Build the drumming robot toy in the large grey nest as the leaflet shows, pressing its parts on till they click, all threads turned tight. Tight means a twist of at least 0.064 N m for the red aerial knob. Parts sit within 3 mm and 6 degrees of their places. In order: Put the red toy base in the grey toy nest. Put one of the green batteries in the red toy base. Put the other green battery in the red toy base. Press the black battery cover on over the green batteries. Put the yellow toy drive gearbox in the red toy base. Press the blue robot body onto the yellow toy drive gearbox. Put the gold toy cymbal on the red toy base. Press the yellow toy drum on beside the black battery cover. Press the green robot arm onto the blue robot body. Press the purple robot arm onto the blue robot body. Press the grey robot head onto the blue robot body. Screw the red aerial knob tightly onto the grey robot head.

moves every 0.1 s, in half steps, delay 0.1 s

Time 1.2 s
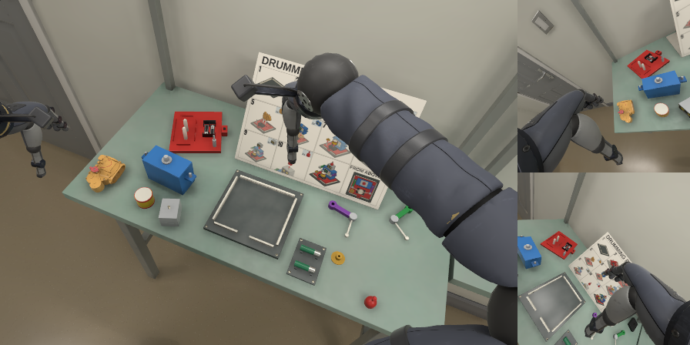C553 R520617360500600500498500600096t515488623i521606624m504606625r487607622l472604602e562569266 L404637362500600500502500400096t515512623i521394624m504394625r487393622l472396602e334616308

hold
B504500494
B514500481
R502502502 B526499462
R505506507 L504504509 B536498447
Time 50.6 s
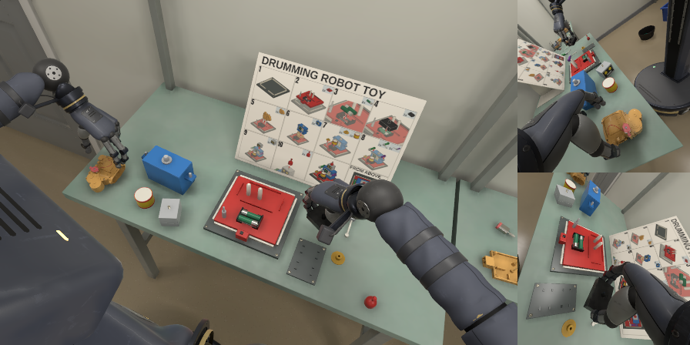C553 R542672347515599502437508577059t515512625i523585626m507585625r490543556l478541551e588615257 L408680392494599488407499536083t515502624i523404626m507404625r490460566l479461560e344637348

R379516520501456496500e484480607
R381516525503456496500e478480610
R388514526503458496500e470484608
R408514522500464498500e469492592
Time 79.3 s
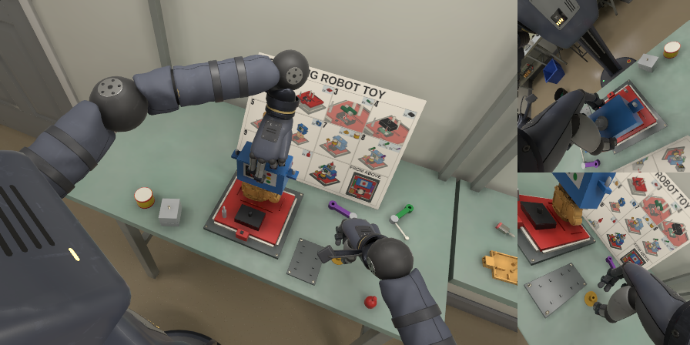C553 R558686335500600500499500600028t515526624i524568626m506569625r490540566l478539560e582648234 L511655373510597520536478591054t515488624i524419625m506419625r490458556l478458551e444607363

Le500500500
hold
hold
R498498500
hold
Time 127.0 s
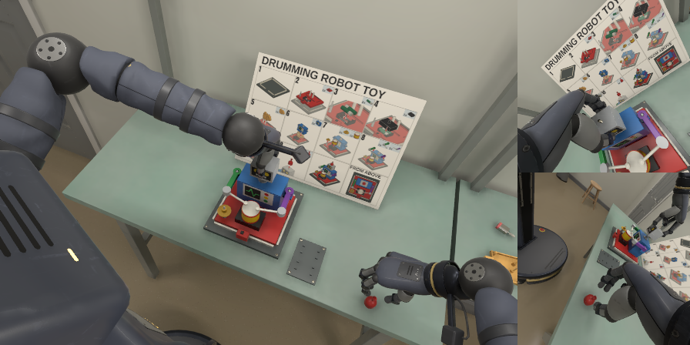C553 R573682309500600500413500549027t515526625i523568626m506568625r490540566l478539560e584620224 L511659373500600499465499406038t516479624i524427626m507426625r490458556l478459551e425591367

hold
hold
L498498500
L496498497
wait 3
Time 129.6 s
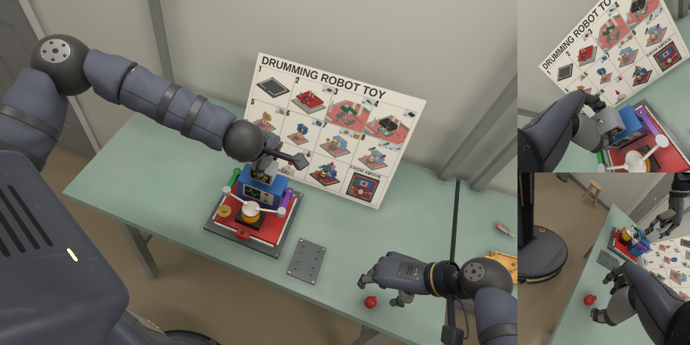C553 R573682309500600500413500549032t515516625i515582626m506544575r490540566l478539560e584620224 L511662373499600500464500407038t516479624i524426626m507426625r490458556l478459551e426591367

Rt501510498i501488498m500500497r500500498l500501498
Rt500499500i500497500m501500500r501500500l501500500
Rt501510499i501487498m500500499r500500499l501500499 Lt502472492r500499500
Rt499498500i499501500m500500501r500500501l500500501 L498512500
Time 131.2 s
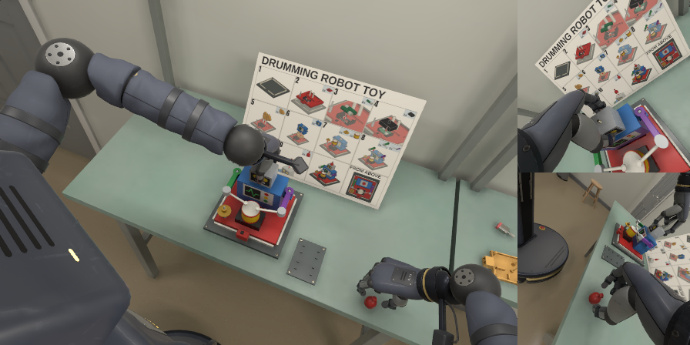C553 R572690309500600500413500549022t515521624i515572625m506544574r490540566l479539560e584620225 L511664373499600500464500407040t515481624i524426625m506426625r490457556l478459551e427593368

R500522500t500503500i500498500m499500500l501500500 Lt500503500i500497500m500497500
R500512500t500504500i500496500l501500500 Lt500504500i500496500m500496500
Rt500504500i500496500m500500501l500500501 Lt500506500i500494500m500494500r500501502l500500503
Lt500504500i500496500m500497500r500502506l500501503
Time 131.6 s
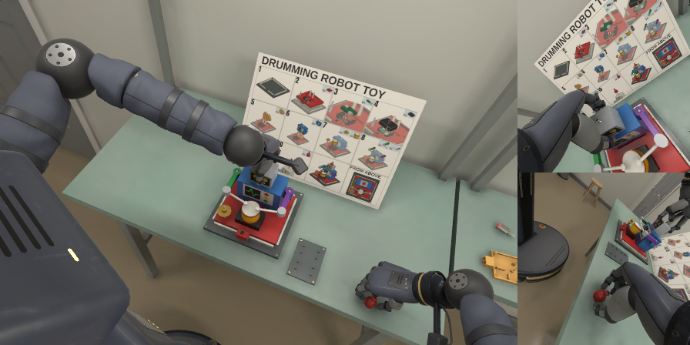C553 R573694309500600500413500549015t515526624i515568625m506543574r490540566l479539560e585620227 L511665373499600500464500407049t515485624i524421625m507421625r490457556l478459551e427593368

Rt500503500i500496500 Lr500501504l501502506
Rt500503500i500496500 Lr500501503l500501504
Rt500503500i500496500 Lr500502504l500500503
Rt500502499i500498499l500500499 Ll500500502
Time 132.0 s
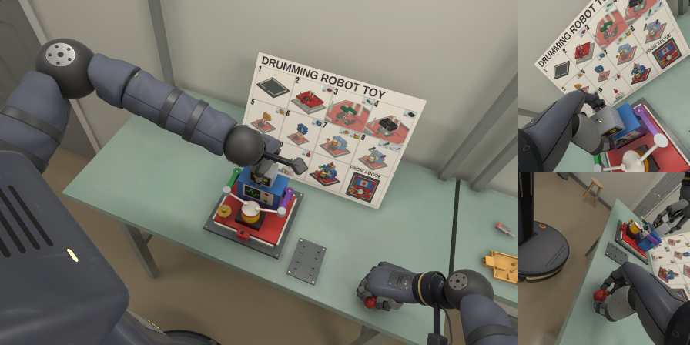C553 R573694309500600500413500549011t515528624i515566626m506543575r490540566l479539560e585620227 L511665373499600500464500407053t515487624i524419625m507419625r490459561l478460556e427593368

Rt501507498i501493498m500500498r500500498l500500498
Rt501512496i502488496m500500497r500500497l501500497 Lr500500502
Rt501513496i502487496 Ll501500501
Rt501513497m500500497r500500497l501501497 Lr500499501
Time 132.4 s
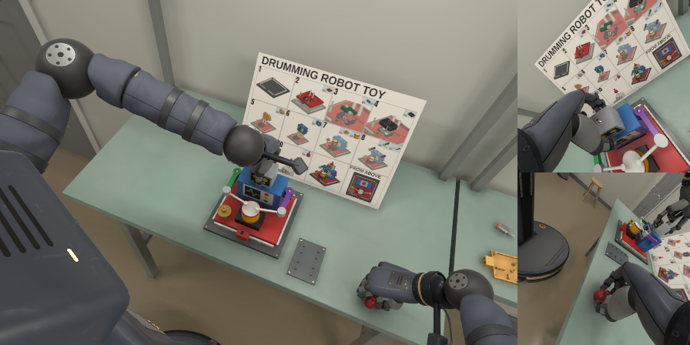C553 R573694309500600500413500549009t515530624i516564625m506544573r490540564l479539558e585620227 L511665373499600500464500407053t515488624i524419625m507419625r490461565l478460558e427593368

Rm500500497r500500497 Lr500499501
Rm500500497l501500498 Ll500501501
Rm500500497r500500497l500500498
R498496502 L500494500
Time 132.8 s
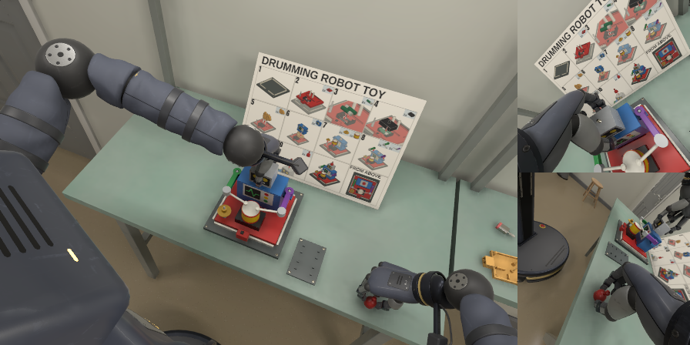C553 R573694309500600500413500549009t515530624i516564625m507544569r490540561l479540555e585620227 L511665373499600500464500407053t515488624i524419625m507419625r490460566l479461559e427593368

R495468505m500500497r500501497l500500498 L498466500e493478494
R490438510500498500500 L496438501499500496500e479466494
R480416520500484500500m500500497r500501498l500501498 L485434503492500480500e443478507
R467410530500468500500 L474444509484500460500t500504500i499496500m500496500e403504523
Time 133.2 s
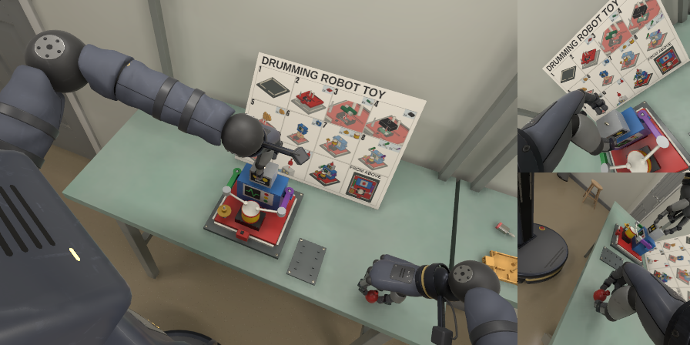C553 R571686310500600500412500547009t515530624i516564625m507544566r491541558l479540553e585619226 L511656373501600499464500407053t515488624i524419625m507419625r490460566l478461560e425589367

R461402543498460500500m500501498r499501498 L466460516480500449500m500495500e380526528
R455398548498460500500 L464474517477502444500e372546525
R456398546500460500500m500501498r499501499l500501499 L465488513477502442500i500498500e374566519
R456402546500456500500 L467500512478500440500e380578510
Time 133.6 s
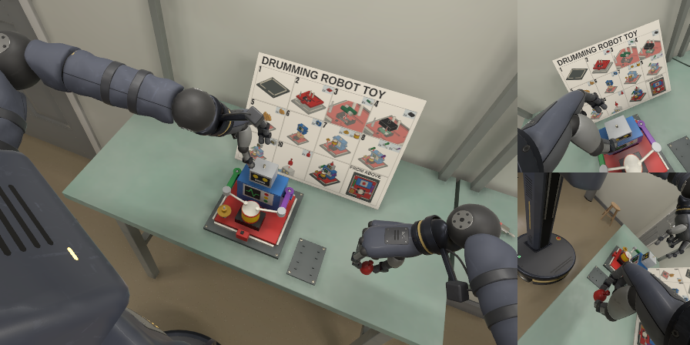C553 R562662320500600500401500517010t515530624i516564625m507545564r490542556l478541552e587611242 L505648376543589483463500407061t515491624i523415625m507415625r490460566l478461560e395598373

R446412554500450500500 L467520512478500440500
R435426566500446500500 L469538514477500442500
R432446572498442500500e472450625 L471556512477500444500
R435462570498440500500e462458627 L480564506478502447500
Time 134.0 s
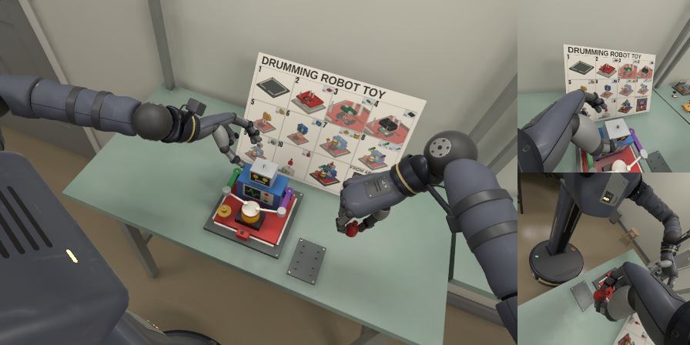C553 R551647331500600500401500483010t515530624i516564625m507545562r490542556l478542551e586603259 L500652377572564472463500407062t515491624i524415625m507415625r490460566l478461560e379613373

R435478568500440500500e452470625 L503562496485502462500
R433492570500440500500e442482625 L527554487492500480500t500496500i500504500m500503500
R430506571500438500500e432494623 L538538483i500502500m500501500
R430516571500438500500e423504619 L535526487t501491500i500504500m500503500r500500498l501499498
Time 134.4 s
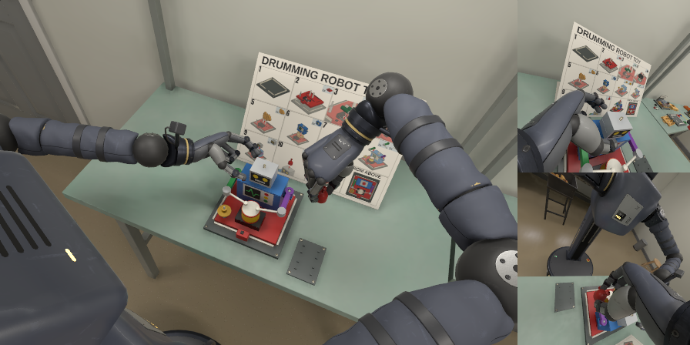C553 R536643346501600500419500442010t515530624i516564625m507545562r490542556l478542551e576596286 L503663376584542466462500407059t515490624i524416625m507416625r490460566l478461560e372637369

R430518571500438500500e412510613 L522512492t500499500i500501500m500500501r500499500l501500500
R430516571500438500500e401514604 Lt500495500i500504500m500503500r500500499l500500499
R431514568502438500500e393508592 Lt500502500i500501500m500502500r500500501l500500501
R436514562502440500500e381482574
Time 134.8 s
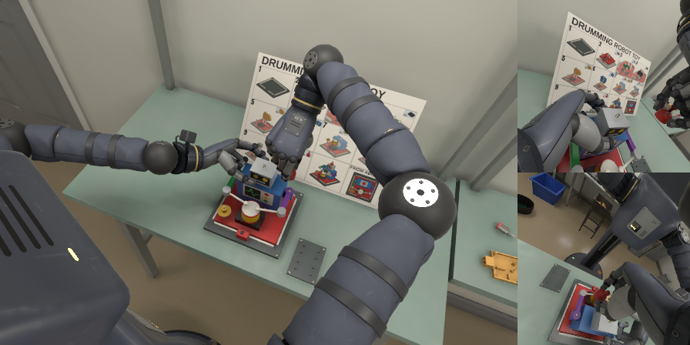C553 R522646362500600499454499411010t515530624i516564625m507545562r490542556l478542551e557598310 L506666375584542466463500407051t515485624i523419625m507418625r490460565l479461559e377642369

R451514549500450500500e385466552
R464512537502462498500e405470534
R477518524502478498500e443492521
R487526516e473514513
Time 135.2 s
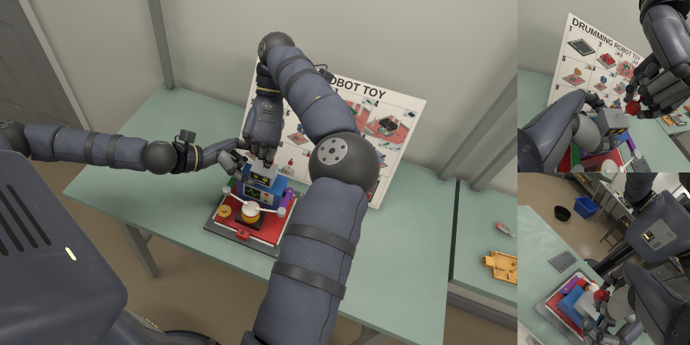C553 R511650372501600500486500401010t515530624i516564625m507545562r490542556l478542551e532594324 L506666375584542466463500407053t515487624i524419625m507419625r490460566l479461559e377642369

R494522507e494518507
hold
hold
hold
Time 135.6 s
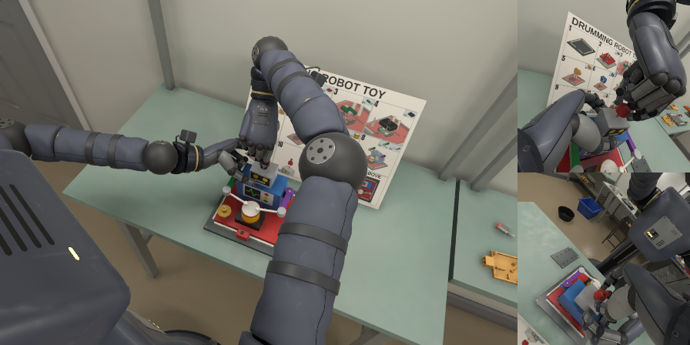C553 R511653373501600500487500401010t515530624i516564625m507545562r490542556l478542551e531596325 L507666375584542466463500407053t515487624i524419625m507419625r490460566l479461559e377642369

hold
hold
Lt500497500i500503500m500503500
Lt500495500i500505500m500505500
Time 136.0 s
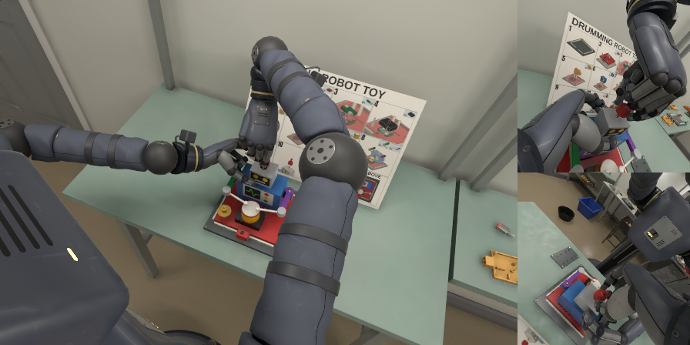C553 R511653373501600500486500401010t515530624i516564625m507545562r490542556l478542551e531596325 L506666375584542466463500407053t515487624i524419625m507419625r490460566l479461559e377642369

hold
Lt500496500i500505500m500505500
Lt500496500i500499500m500499500
Li500499500m500499500
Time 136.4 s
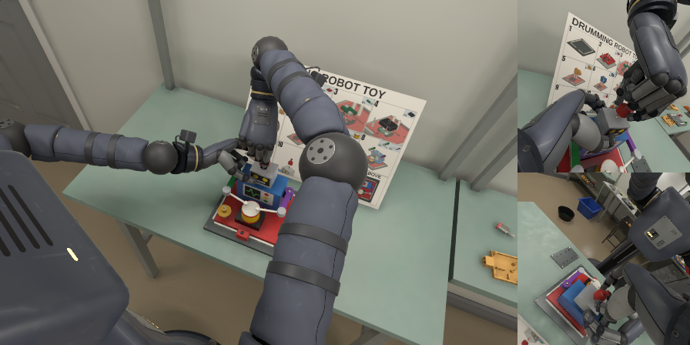C553 R511653373501600500486500401010t515530624i516564625m507545562r490542556l478542551e531596325 L506666375584542466463500407043t515482624i524424625m507424625r490460566l479461559e377642369

Lt500496500
Lt500493499i500505500m500505500r500500499l500500499
Lt501484497i499510499m499510498r500500497l500500497
Lt502476493i499515497m499514496l501500497
Lr500500497
Lt502475493i499514498m500513497r500500497l501499498
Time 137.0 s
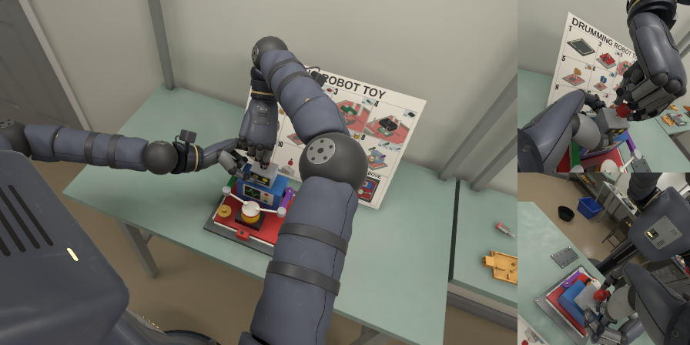C553 R511653373501600500486500401010t515530624i516564625m507545562r490542556l478542551e531596325 L507666375584542466463500407038t515478624i524425625m506425625r490460563l479461557e377642369

Li499514498m500513497l501500498
Lr500500497l500500498
Lr500500497l500500498
hold
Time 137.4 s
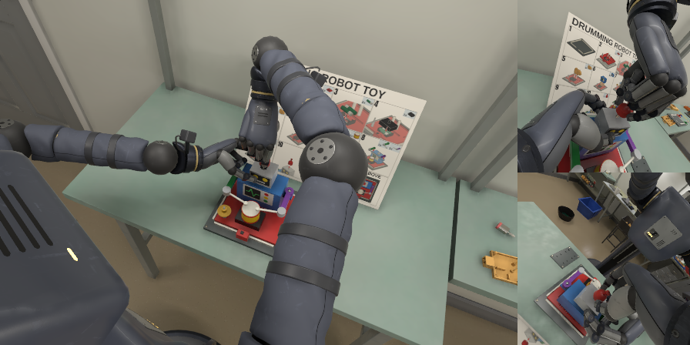C553 R511653373501600500486500401010t515530624i516564625m507545562r490542556l478542551e531596325 L506666375584542466463500407038t515478624i524425626m507425625r490460560l479460555e377642369

R500502500499500504500 Lr500499497l500499498
R502504502499500506500e495502503
R502506502497500505500
R500508500 Lr499499499l500499499
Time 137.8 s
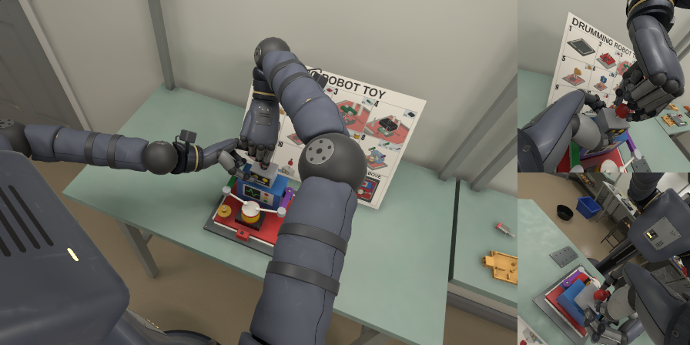C553 R511654373497600499486499401010t515530624i516564625m507545562r490542556l478542551e530597325 L506666375584542466463500407038t515478624i524425626m507425625r490459557l479459552e377642369

R500510500500500500500
R500510500
R500508500t502513496i501488497r500501500 Lr500499499
R500508498
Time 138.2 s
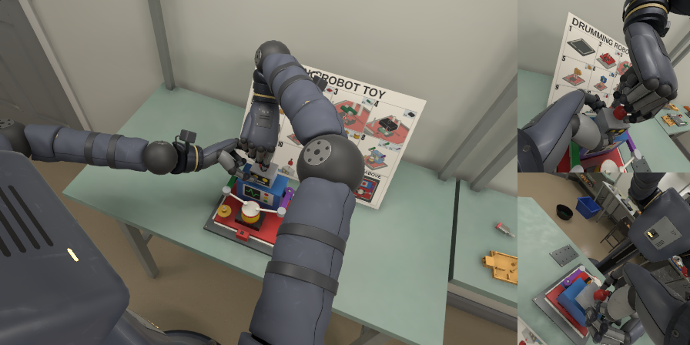C553 R511656373497600499486498401010t515530624i516564625m507545562r490542556l478542551e530598325 L506666375584542466463500407038t515478624i524425626m507425625r490458557l478459552e377642369

hold
hold
R500502500501546496500e537518491
R500502500501592494500
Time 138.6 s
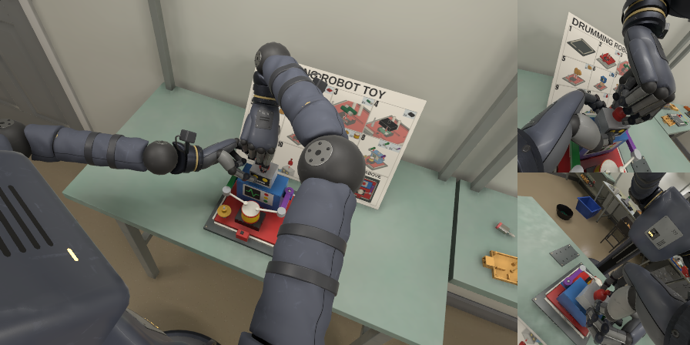C553 R511656373498600499483499401009t516530624i515565625m507545562r490543556l478542551e531598325 L506666375584542466463500407038t515478624i524425626m507425625r490458556l478458551e377642369

R502502498501612496500e596522460
R502502498500614500500
R502500500502614500500e607520436
R502500500502614500500
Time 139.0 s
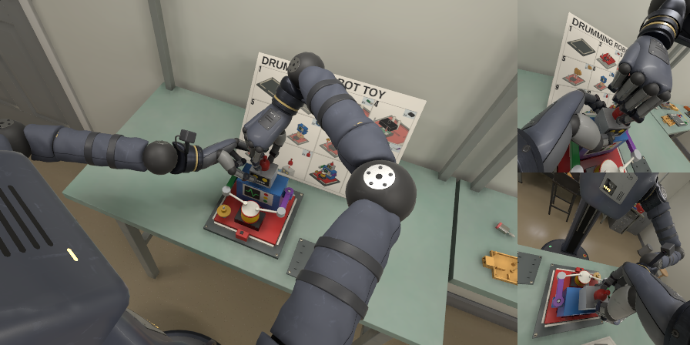C553 R511656373501600500412501453009t516531624i515565625m507545562r490543556l478542551e554603315 L506666375584542466463500407038t515478624i524425626m507425625r490458556l478458551e377642369

R502500500502614502500e586484418
R502500500502614502500
R500500500502612500500e546444424
R500500500502608500500
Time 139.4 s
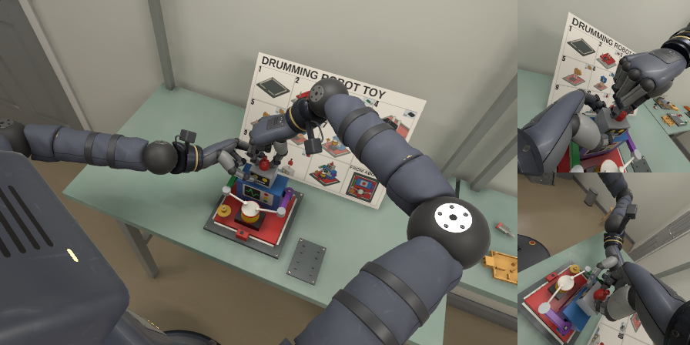C553 R511656373500600500403500524009t516531624i515565625m507545562r490543556l478542551e566600302 L506666375584542466463500407038t515478624i524425626m507425625r490458556l478458551e377642369

R500500500502598500500t499512496i502487496e494408452
R498500500502590500500
R498500500500580500500e423374486
R498500500500562502500
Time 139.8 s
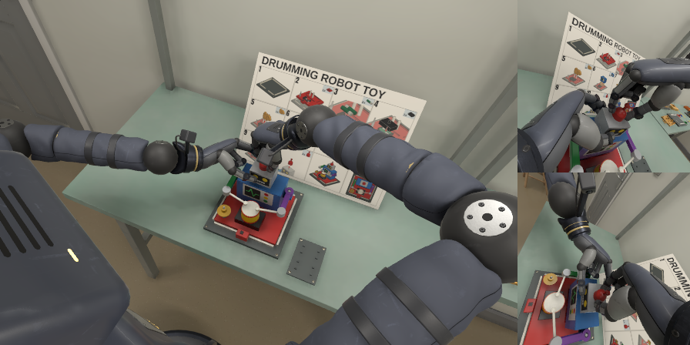C553 R511657373501600500441500581010t515530624i515564625m507545562r490543556l478542551e565581292 L506666375584542466463500407038t515478624i524425626m507425625r490458556l478458551e377642369

R502500500500548500500
R502500500500542500500e432444502
R502500500500540500500e459470502
R502500500500542500500e471482504
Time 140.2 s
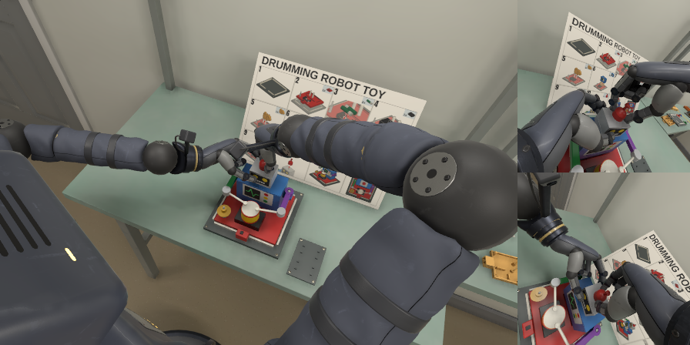C553 R511657373500600500472500596010t514530624i515564625m507545562r490543556l478542551e548562292 L506666375584542466463500407038t515478624i524425626m507425625r490458556l478458551e377642369

R502500500500548500500e468484508
R500500500500560500500e477494512
R500500500500568500500e492508517
R500500500500576500500e500522529
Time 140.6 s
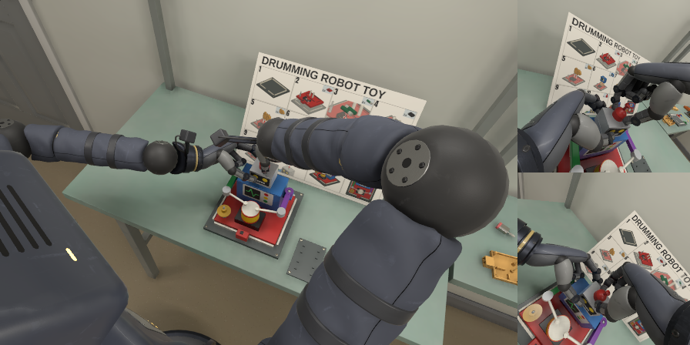C553 R511657373500600500511500599010t514530624i515564625m507545562r490543556l478542551e542559293 L506666375584542466463500407038t515478624i524425626m507425625r490458556l478458551e377642369

R500500500500592500500e499538547
R500500500502606500500t502513497i502489497e497554563
R500500500502612500500e493572572
R500500500500614500500e487582575
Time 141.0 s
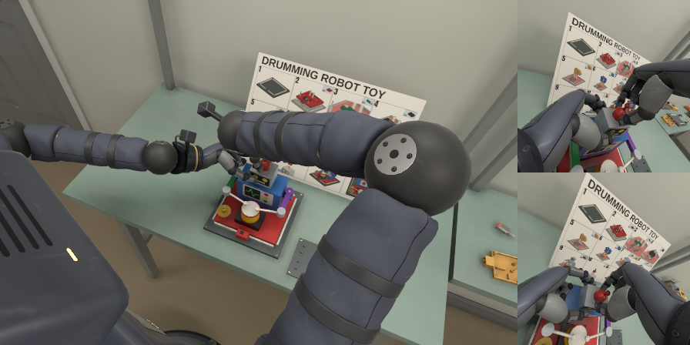C553 R511656373500600501572499570010t514530624i515564625m507545562r490543556l478542551e542567302 L506666375584542466463500407038t515478624i524425626m507425625r490458556l478458551e377642369

R500500500498614500500
R500500500498612500500
R498500500500612500500 Lt503475493i498514497r500499500l500500499
R500500500500596502500t502508498i501493498e452526535
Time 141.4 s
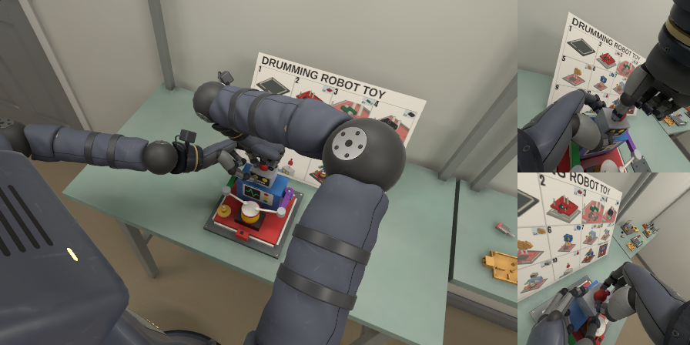C553 R511656373501600500600499494010t514530624i516564625m507545562r490543556l478542551e535580316 L506666375584542466463500407038t515478624i524425626m507425625r490458556l478458551e377642369

R500500500500554502500t500501500i500498500
Rt500498500i500501500
Rt500497500i500502500
Rt500497500i500502500
